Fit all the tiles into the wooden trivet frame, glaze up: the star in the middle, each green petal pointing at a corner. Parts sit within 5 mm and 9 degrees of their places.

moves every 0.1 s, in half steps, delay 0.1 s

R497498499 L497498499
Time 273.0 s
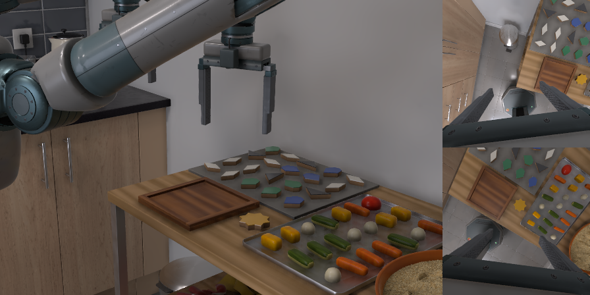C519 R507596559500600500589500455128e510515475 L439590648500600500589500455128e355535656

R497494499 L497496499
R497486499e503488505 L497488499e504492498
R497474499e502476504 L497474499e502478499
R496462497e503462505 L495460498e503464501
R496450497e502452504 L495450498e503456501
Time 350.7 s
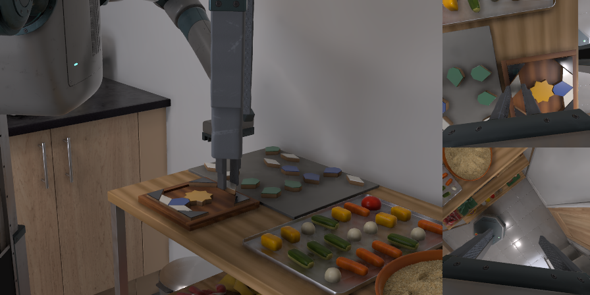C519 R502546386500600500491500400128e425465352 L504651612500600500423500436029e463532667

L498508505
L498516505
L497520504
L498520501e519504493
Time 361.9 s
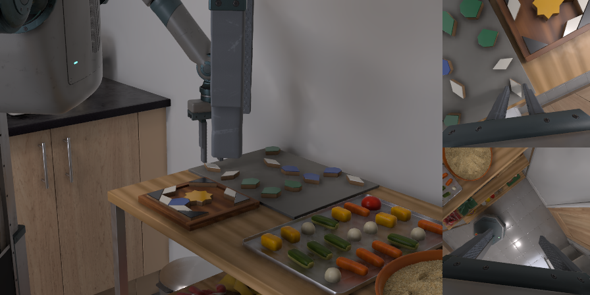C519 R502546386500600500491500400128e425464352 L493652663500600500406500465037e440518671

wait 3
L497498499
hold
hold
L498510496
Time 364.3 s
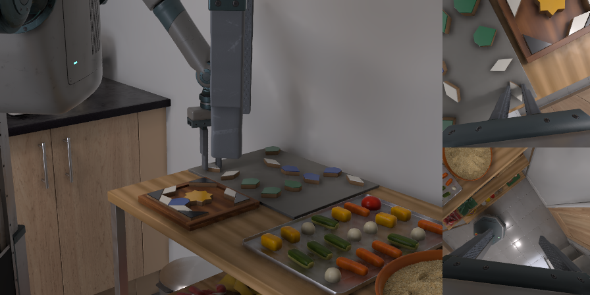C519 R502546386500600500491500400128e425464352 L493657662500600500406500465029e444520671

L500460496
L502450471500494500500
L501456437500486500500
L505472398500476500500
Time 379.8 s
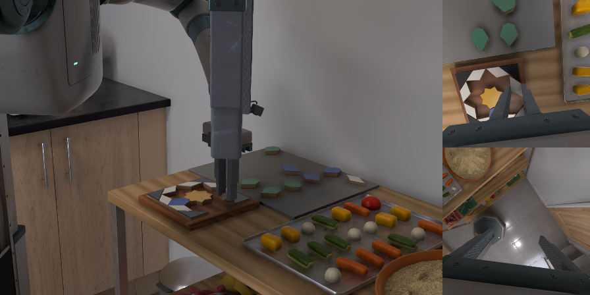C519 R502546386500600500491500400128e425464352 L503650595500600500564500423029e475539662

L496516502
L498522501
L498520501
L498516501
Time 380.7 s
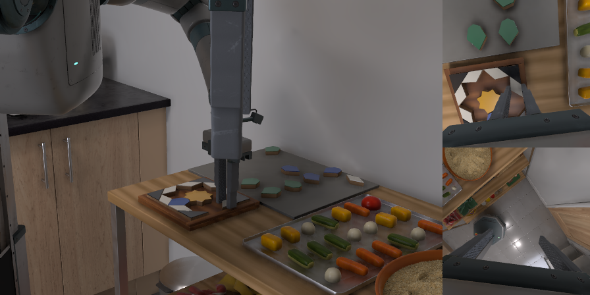C519 R502546386500600500491500400128e425464352 L503656595500600500563500423029e476541661

L498500501498500501505
hold
hold
L497496499
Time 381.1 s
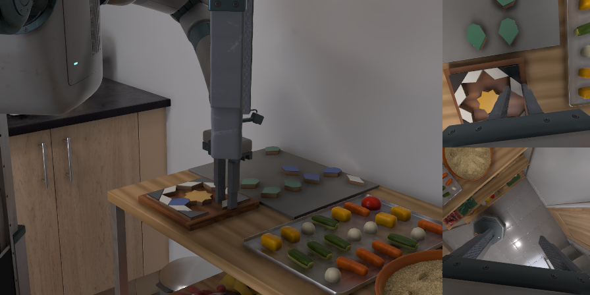C519 R502546386500600500491500400128e425464352 L503656595500600499563500423034e476541661

L497482499
L503468501
L525458515500510500500
L555458532501524502500e504468505
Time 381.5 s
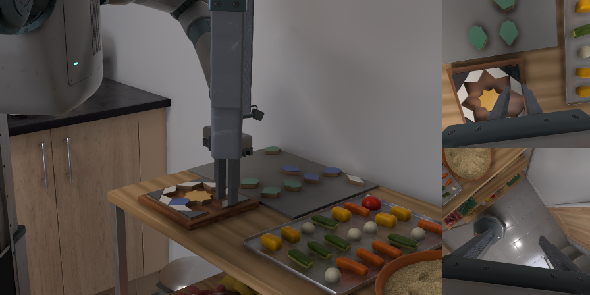C519 R502546386500600500491500400128e425464352 L503652595500600499563500423034e475540661

L593472551500542500500e515468499
L619486565500554500503
L633496574500560500500
L639498578500562500500
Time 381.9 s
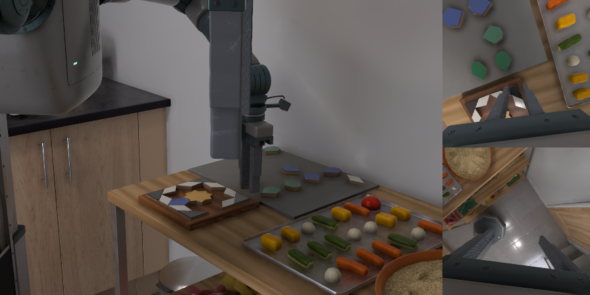C519 R502546386500600500491500400128e425464352 L520648604499600500541500409037e477535662

L639498578499562498500
L639498578501564497500
L638498576501564497500e565502465
L636498577501564497500
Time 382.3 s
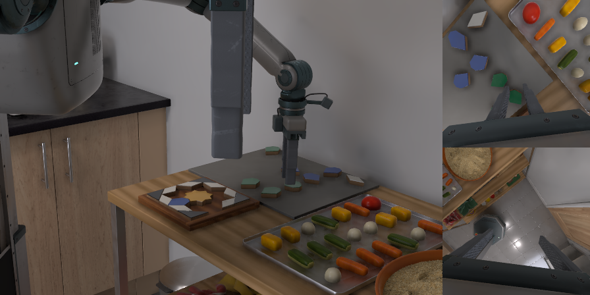C519 R502546386500600500491500400128e425464352 L545648618499600499504499400037e484534658

L639502578501564497500
L638506576501562497500
L626512571502558499500
L613514566504552498500
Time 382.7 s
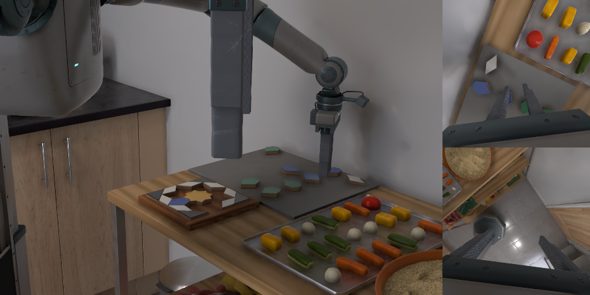C519 R502546386500600500491500400128e425465352 L570649632499600498466498406037e497537650

L591514552504544498500
L567514539504534498500
L537510522
L514506511502510499500
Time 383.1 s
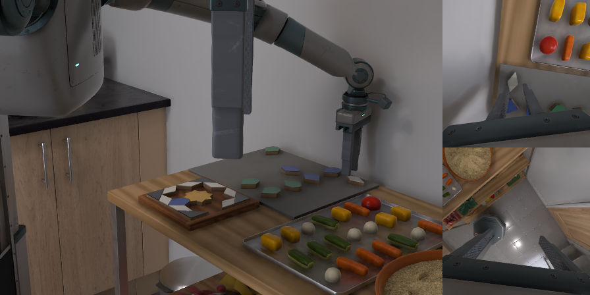C519 R502546386500600500491500400128e425465352 L587651641499600499443499418037e510545636

hold
hold
L496498500
hold
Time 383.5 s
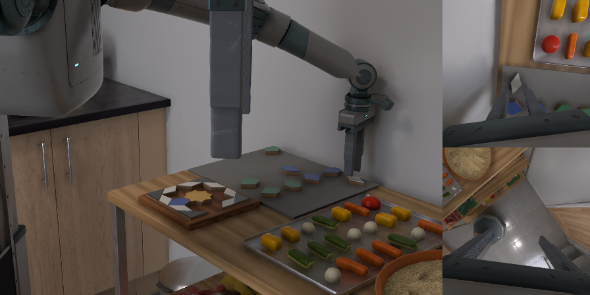C519 R502546386500600500491500400128e425465352 L588652642499600499441499419037e512547633

hold
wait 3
L496496500
hold
hold
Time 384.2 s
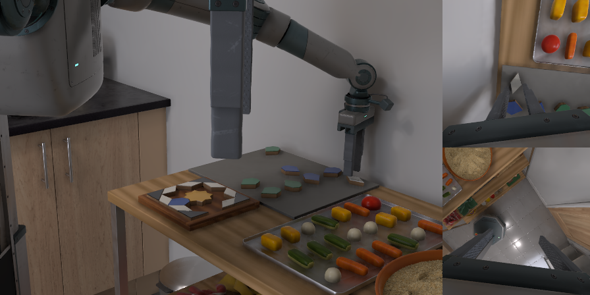C519 R502546386500600500491500400128e425465352 L588652642499600500441499419037e512546634

hold
L500498496501500497500
L503500492
L501510493501500497500
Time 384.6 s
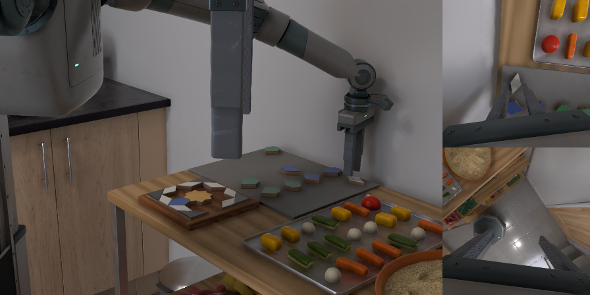C519 R502546386500600500491500400128e425465352 L588652641500600500441500419037e512546634

L500520496
L497522499
L498520501
L498512501
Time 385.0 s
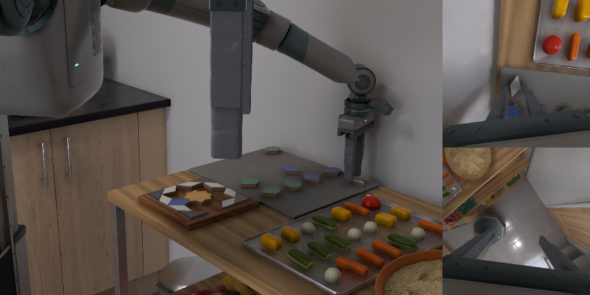C519 R502546386500600500491500400128e425465352 L588655641500600500441500419037e512548633

L497504499500500500489
L497500499
hold
hold
L497498499500500500497
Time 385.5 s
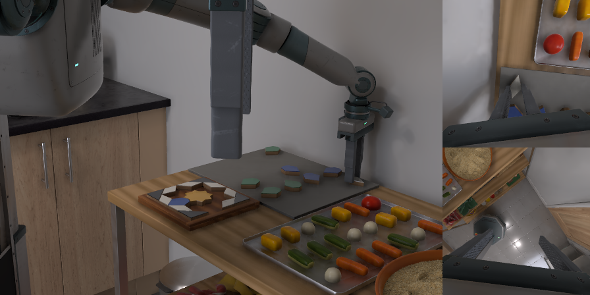C519 R502546386500600500491500400128e425465352 L588657641500600500441500419029e513549632

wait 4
L497478499e499482503
L492458497500502500500e493466519
L472448487500514500500e472450544
L443454469500530500500
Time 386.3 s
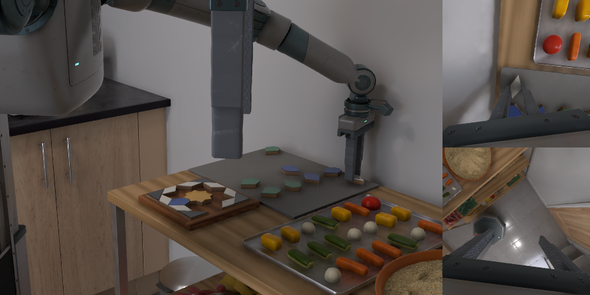C519 R502546386500600500491500400128e425465352 L588654641501600500441501419029e512547633

L413470452500546500500
L391484439498558501500
L376496430498566501500
L367498426498572501500e434476553
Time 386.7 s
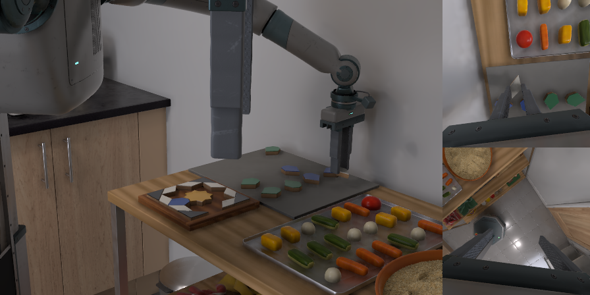C519 R502546386500600500491500400128e425465352 L575648633501600501423501436029e501538646

L361500422499574503500e440476546
L360500420499576503500
L360500418499576503500
L360500420499576503500
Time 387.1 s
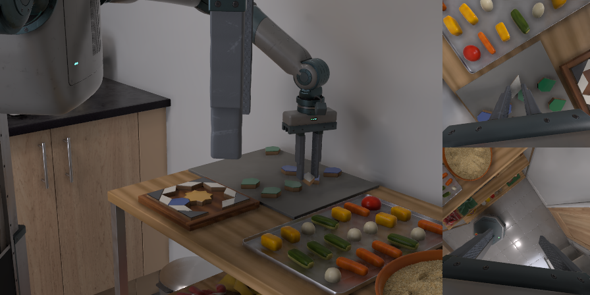C519 R502546386500600500491500400128e425465352 L552648620501600501403502475029e489534656

L359500421499576503500
L359500421499576503500
L361502422501576502500
L361504422501576502500e492510502
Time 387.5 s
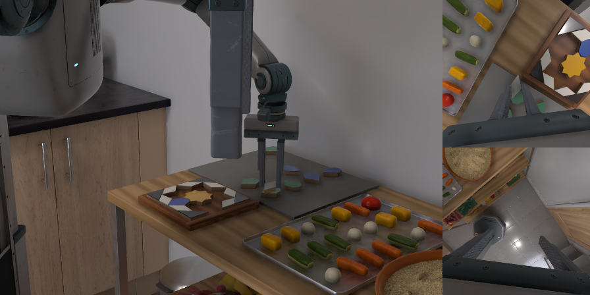C519 R502546386500600500491500400128e425465352 L527648606501600501403501522029e481533660

L367508424498572501500e502516495
L374510429498568501500
L397510440498556501500
L422508457499542503500
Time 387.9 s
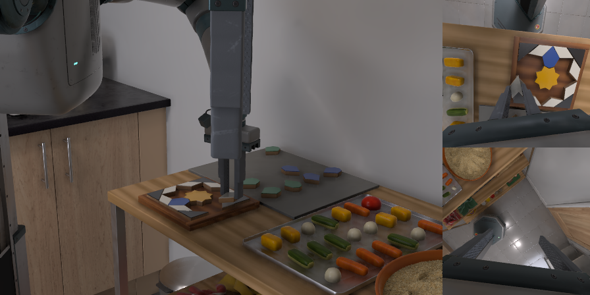C519 R502546386500600500491500400128e425464352 L503650593501600501422501563029e480536660

L453506476501524502500
L477504489500512500500
hold
hold
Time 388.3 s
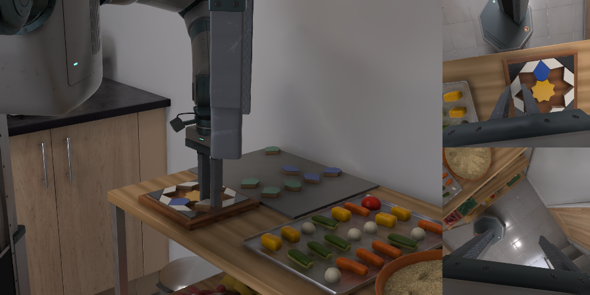C519 R502546386500600500491500400128e425465352 L493651587501600500436500577029e482540658

L498498501
hold
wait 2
L501500502
hold
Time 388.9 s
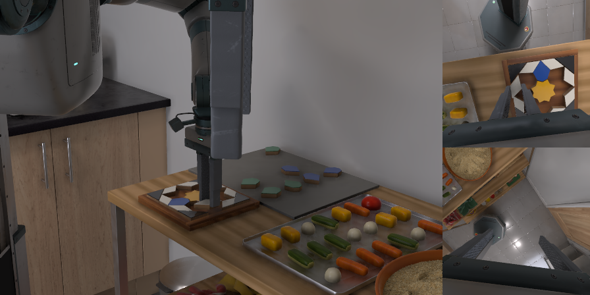C519 R502546386500600500491500400128e425465352 L493651586501600500437500577029e482540658

hold
hold
L496500500
L494504501501500502500
L494512501
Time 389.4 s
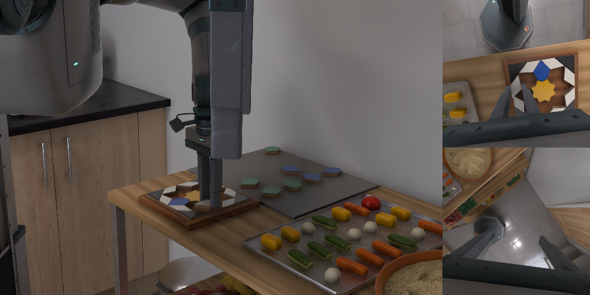C519 R502546386500600500491500400128e425465352 L493651587501600500436500577029e482540658

L496520500
L497520499
L498516501
hold
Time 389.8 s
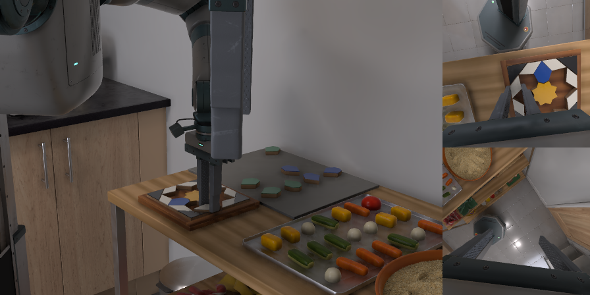C519 R502546386500600500491500400128e425465352 L493655587500600500437500577029e483542657

L498504501
hold
hold
hold
L498500501500500500510
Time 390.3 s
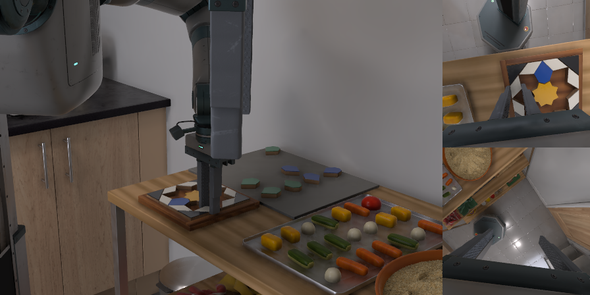C519 R502546386500600500491500400128e425465352 L493656587500600501436500577029e483542657

L498500501500500500505
hold
hold
L497496499
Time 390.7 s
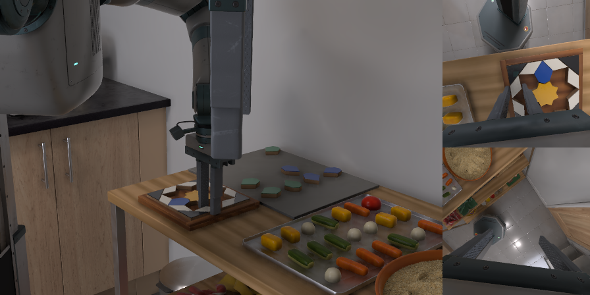C519 R502546386500600500491500400128e425465352 L493656587500600501436500577034e483542657

L497482499
L502468504500496500500
L524458522497484499500
L551460547497470499500
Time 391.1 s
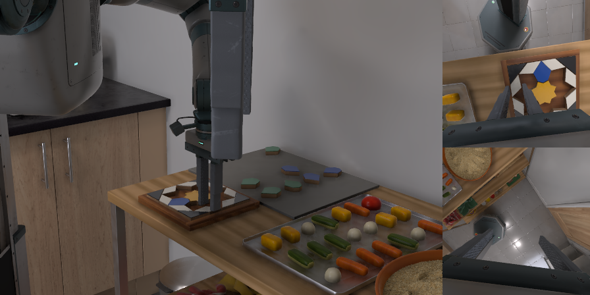C519 R502546386500600500491500400128e425465352 L493652587500600500435499576034e482541658

L583472578497450499500
L608486602500436500522
L625494614500426500500
L628498616500424500500e497478504
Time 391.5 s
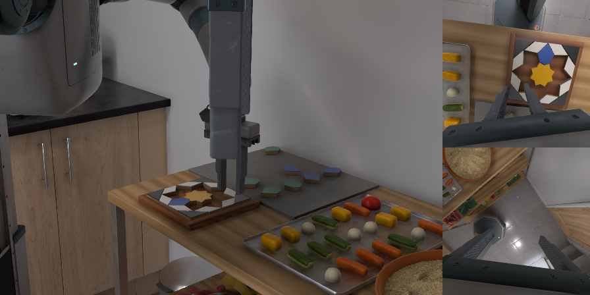C519 R502546386500600500491500400128e425465352 L508648601500600499415500553056e475534663

L628498616500424500500e512486497
L628498616502424499500e524492491
L627502615502424499500e537500485
L627504615502424499500
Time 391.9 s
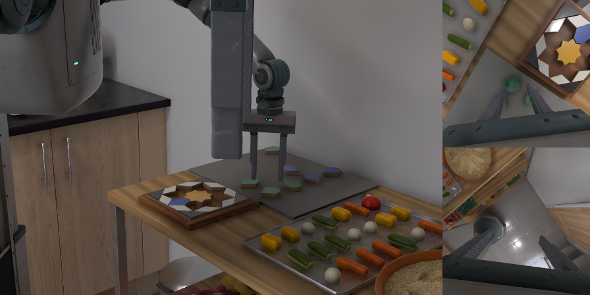C519 R502546386500600500491500400128e425464352 L532648622499600499400499508056e476530663

L620510609502428499500
L611514600501434497500
L586516579504448498500
L560514558504464498500
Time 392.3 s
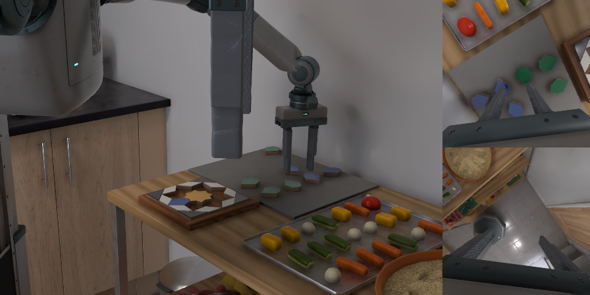C519 R502546386500600500491500400128e425465352 L553650641500600498407499464056e485533658

L530508530502480499500
L510502513
hold
hold
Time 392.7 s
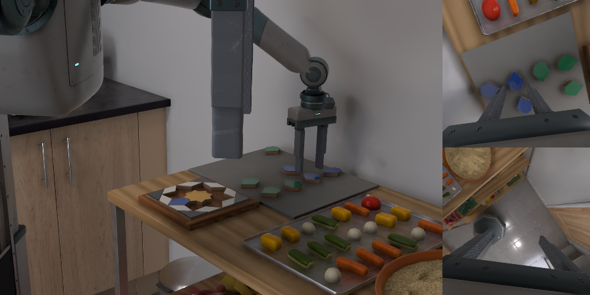C519 R502546386500600500491500400128e425465352 L559652647500600499412499453056e490536655

hold
hold
hold
hold
